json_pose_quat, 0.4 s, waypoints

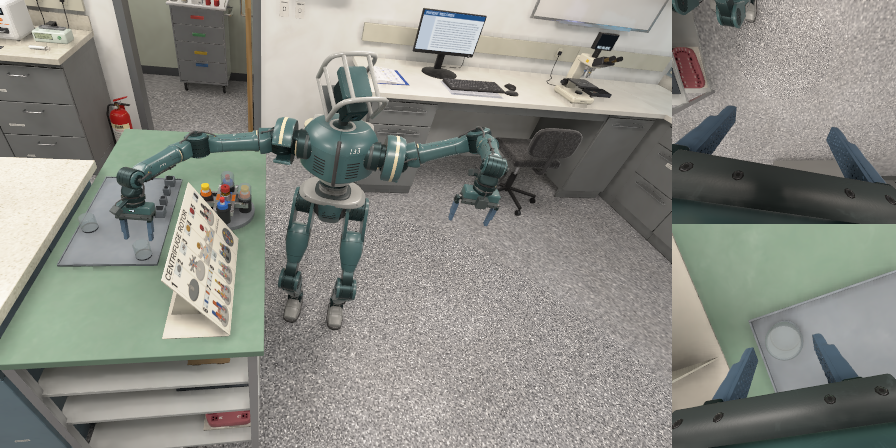R 484 -614 95, 24 3 -97, 14 -99 0, 68. L 335 473 285, 0 0 -100, 0 100 0, 110. Base. Camera 1343 25 1034, -76 1 -65, -10 99 13
{"right": {"position": [0.484, -0.614, 0.095], "rotation": [0.007, -0.991, -0.068, -0.119], "gripper": 0.068}, "left": {"position": [0.335, 0.473, 0.285], "rotation": [0.001, -0.001, 1.000, 0.000], "gripper": 0.110}, "base": [0.000, 0.000, 0.000]}

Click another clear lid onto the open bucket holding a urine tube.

{"right": {"position": [0.487, -0.613, 0.046], "rotation": [0.004, -0.991, -0.069, -0.117]}, "left": {"position": [0.335, 0.473, 0.284]}}
